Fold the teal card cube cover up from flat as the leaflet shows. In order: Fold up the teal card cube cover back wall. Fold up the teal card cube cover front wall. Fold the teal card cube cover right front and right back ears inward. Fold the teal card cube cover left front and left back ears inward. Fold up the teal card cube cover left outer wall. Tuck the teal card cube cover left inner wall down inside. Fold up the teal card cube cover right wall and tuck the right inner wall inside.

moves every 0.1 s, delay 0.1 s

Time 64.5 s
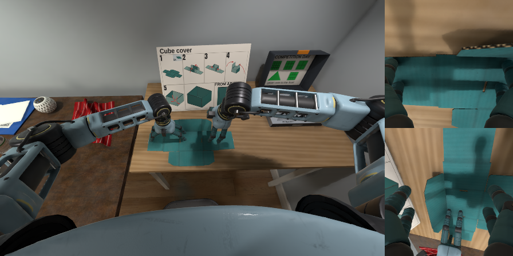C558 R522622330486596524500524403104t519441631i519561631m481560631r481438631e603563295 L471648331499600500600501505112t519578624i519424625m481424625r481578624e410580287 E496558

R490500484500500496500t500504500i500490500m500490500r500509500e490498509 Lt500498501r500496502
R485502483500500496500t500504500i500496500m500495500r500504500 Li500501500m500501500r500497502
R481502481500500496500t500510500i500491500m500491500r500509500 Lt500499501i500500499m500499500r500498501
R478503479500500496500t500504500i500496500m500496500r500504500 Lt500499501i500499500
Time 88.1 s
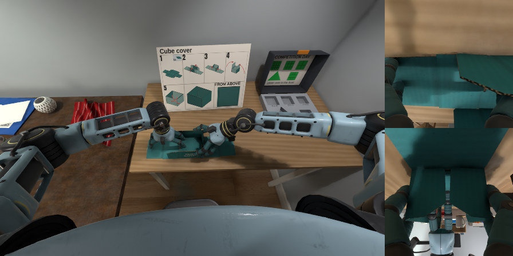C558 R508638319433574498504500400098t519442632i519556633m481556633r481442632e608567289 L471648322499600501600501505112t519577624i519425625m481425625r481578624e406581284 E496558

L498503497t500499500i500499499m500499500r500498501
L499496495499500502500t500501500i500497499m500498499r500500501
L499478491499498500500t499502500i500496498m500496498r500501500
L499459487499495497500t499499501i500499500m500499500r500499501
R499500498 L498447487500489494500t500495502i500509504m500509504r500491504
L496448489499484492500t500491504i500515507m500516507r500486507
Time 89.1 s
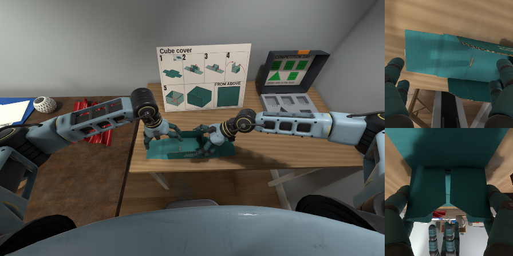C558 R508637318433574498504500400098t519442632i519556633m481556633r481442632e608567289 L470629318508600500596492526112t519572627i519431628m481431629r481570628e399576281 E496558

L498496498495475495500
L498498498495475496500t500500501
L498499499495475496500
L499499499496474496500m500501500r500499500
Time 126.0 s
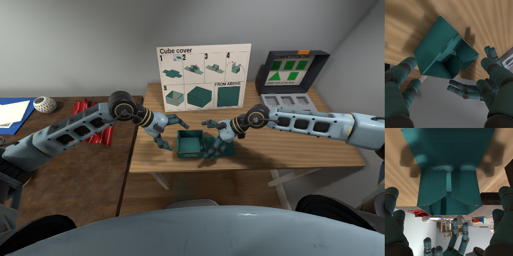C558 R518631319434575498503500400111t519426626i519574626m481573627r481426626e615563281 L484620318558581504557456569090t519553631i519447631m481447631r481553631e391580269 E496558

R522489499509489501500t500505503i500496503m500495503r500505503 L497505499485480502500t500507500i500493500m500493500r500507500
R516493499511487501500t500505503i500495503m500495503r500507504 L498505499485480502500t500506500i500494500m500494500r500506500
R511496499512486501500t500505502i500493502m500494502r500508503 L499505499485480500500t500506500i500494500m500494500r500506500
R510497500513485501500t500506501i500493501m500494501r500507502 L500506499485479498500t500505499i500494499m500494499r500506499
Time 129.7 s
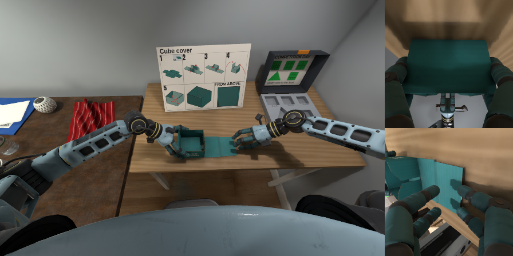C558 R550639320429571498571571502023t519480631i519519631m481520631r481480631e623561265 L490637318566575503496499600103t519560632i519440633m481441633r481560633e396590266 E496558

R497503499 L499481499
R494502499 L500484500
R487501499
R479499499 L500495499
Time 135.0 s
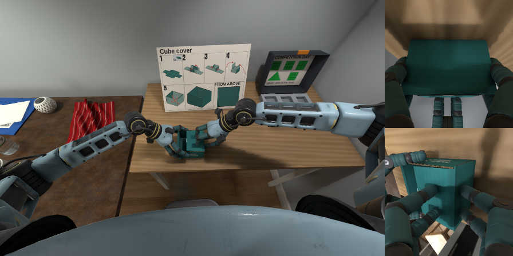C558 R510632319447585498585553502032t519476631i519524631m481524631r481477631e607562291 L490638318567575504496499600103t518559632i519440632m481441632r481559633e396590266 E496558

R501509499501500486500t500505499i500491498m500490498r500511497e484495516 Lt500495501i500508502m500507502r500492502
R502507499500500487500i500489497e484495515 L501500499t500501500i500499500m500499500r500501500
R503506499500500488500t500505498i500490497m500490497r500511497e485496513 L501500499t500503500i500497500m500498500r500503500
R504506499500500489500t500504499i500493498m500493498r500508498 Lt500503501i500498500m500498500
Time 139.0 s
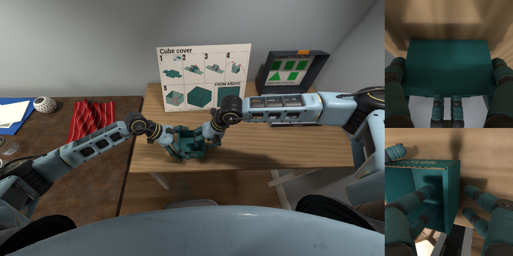C558 R513633318468595500595532502044t519470631i519530631m481530631r481470631e599560298 L490638318567575503496499600112t518566631i519433631m481433631r481567631e396590266 E496558

R496467499499500521500 Lt501500500
R492474499499500521500
R488484500499500522500
R485491500500500522500 Lt500499500
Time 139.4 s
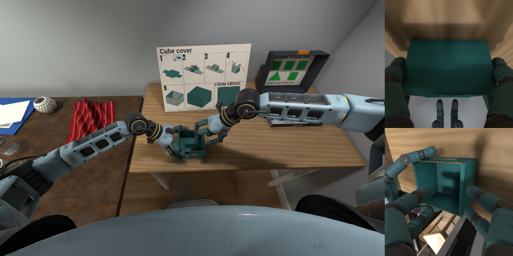C558 R511623318448585499585552502046t519469631i519531631m481531631r481469631e608559291 L490638318567575503496499600112t519567631i519434631m481434631r481566631e396590266 E496558

R484497499500500520500e505509492
R485500499500500516500
R489500499500500511500
hold
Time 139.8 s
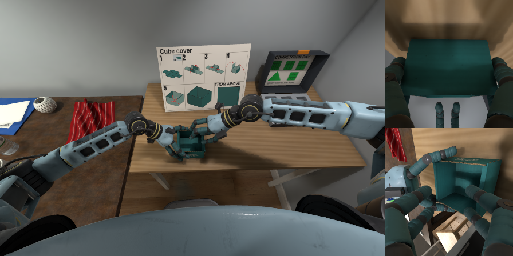C558 R505621318432573498573568502046t519469631i519531631m481531631r481469631e610561288 L490638318567575503496499600112t519566631i519434631m481434631r481566631e396590266 E496558

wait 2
R500500499
hold
R500501499
R499504499
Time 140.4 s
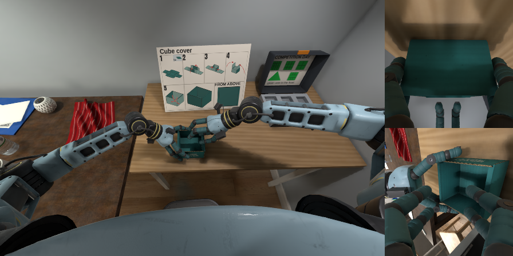C558 R504621318429570498570571502046t519469631i519531631m481531631r481469631e610562288 L490638318567575503496499600112t519566631i519434631m481434631r481566631e396590266 E496558

R497509499
R497512499
R498513499
R499512499
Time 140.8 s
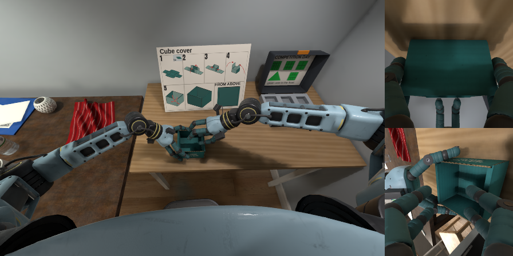C558 R504623318429571498571571502046t519469631i519531631m481531631r481469631e609563288 L490638318567575503496499600112t519566631i519434631m481434631r481566631e396590266 E496558

R500510499
R500508499m500502501
Ri500504501
R499501499i500506501m500506502 Lt499500500
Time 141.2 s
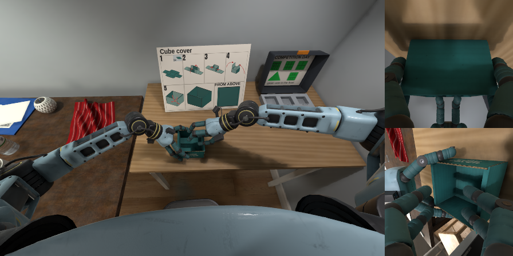C558 R504626319429571498571571502041t519469631i519526630m481526630r481469631e609564289 L490638318567575503496499600112t519566631i519434631m481434631r481566631e396590266 E496558

R499495499i500508501m500508502
R499488499i500509502m500509502
R499484499i500509501m500509501
R500485498i500504500m500504500
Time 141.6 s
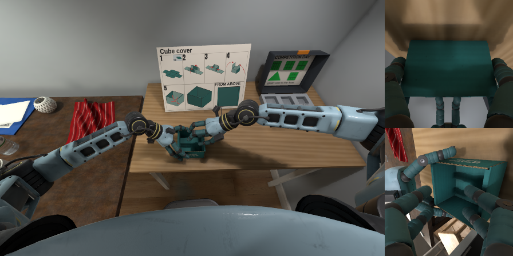C558 R504625319430571498571570502045t519469631i519531631m481531631r481469631e609564289 L491638318567575503496499600112t518566631i519434631m481434631r481566631e396590266 E496558

Ri500499499m500499499 L500499499
Ri500497499m500497499
Ri500497500
Rm500498500
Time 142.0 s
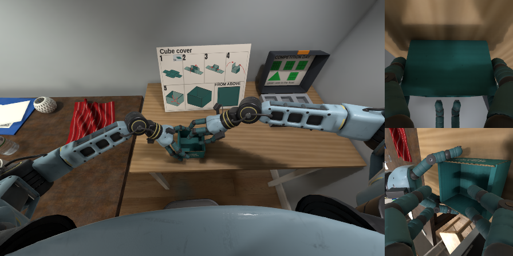C558 R504621318429571498571571502048t519469631i519533631m481533631r481469631e610563288 L490638318567575503496499600112t518566631i519434631m481434631r481566631e396590266 E496558

hold
R501498499500500499500t500498500i500501500m500501500r500498500 Lt500504498i500496498m500496498r500504498
R510493499500500494500 Lt500505498m500495498r500505498
R521487500501500488500r500499500 Lm500496498r500504498
R530483499502500483500 Lt500506496i500494496m500493496r500507496
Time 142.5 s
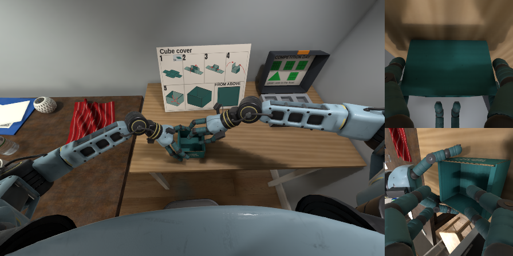C558 R504621318430572498572570502048t519468631i519532631m481532631r481468631e610562288 L490638318567575503496499600112t518569630i519431630m481431630r481569630e396590266 E496558

R535482499504501480500t500497500i500503500m500503500r500497500 Lt500503498i500496498m500496498r500504498
R537482498506501480500 Lt500507495i500492495m500493495r500507495
R539484497508502480500t500498500 Lt500504497i500495497m500496497r500504497
R540486495509502480500 Lt500506496i500494496m500494496r500506496
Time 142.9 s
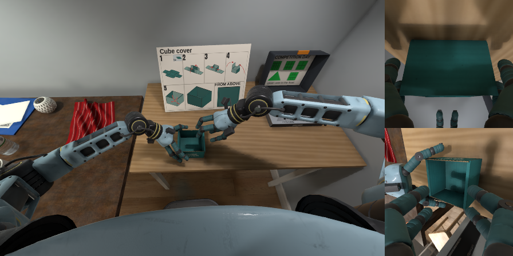C558 R515616318445583502583555504052t519465631i519534631m481534631r481466631e613556285 L490638318567575503496499600112t518575626i519426627m481426626r481574626e396590266 E496558

R539487493510502481500t500498500i500502500m500502500r500498500 L498498499r500504497
R535489493509501483500i500502500 L489490499500501502500
R529492494508501485500 L477479498500501504500i500499499
R519495495 L465465498500501510500
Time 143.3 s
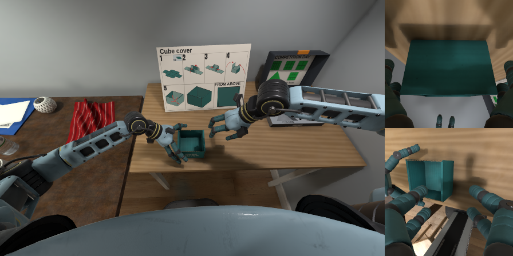C558 R527612317462592512592537507056t519463631i519536631m481536631r481464631e617552280 L490637318566575503496499600112t518580622i519420623m481420623r481580623e396590266 E496558

L459453498500500516500
R504499498 L457449496503498520500
L459450494507496521500
L466458491509495520500
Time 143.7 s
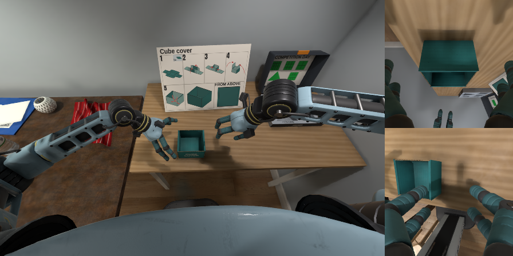C558 R532611316470594516595529507057t519463631i519536631m481536631r481464631e619551278 L478625318556583504496498600112t518580622i519420622m481420622r481580622e389581266 E496558

L473467490509495516500
L483479493506497511500
L490489496
hold
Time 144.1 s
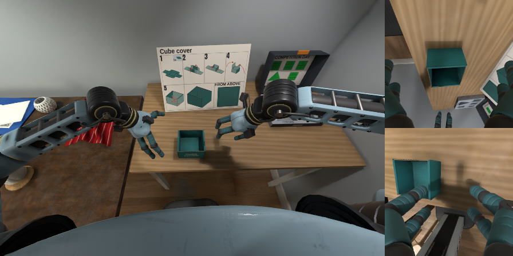C558 R532611316470594516595529507057t519463631i519536631m481536631r481464631e619551278 L468614315539591515492488599112t518580622i519420622m481420622r481580622e384574264 E496558

hold
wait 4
L501499498
hold
hold
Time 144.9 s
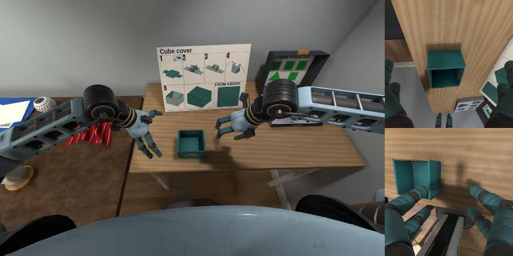C558 R532611316470594516595529507057t519463631i519536631m481536631r481464631e619551278 L467613315537592515492487599112t518580622i519420622m481420622r481580622e384573264 E496558

hold
hold
hold
hold
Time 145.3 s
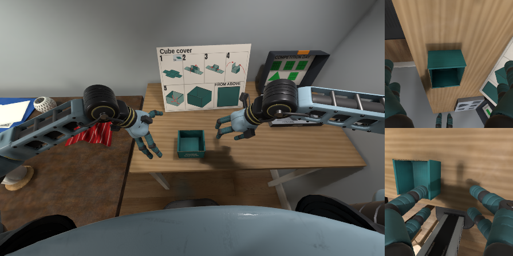C558 R532611316470594516595529507057t519463631i519536631m481536631r481464631e619551278 L467613315537592515492487599112t518580622i519420622m481420622r481580622e384573264 E496558

hold
hold
hold
hold
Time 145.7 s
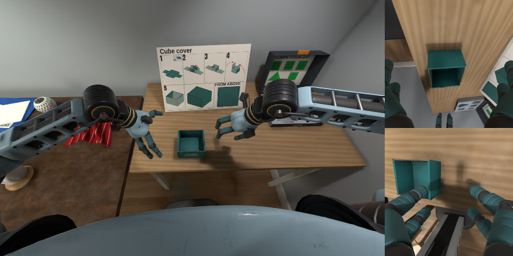C558 R532611316470594516595529507057t519463631i519536631m481536631r481464631e619551278 L467613315537592515492487599112t518580622i519420622m481420622r481580622e384573264 E496558

done
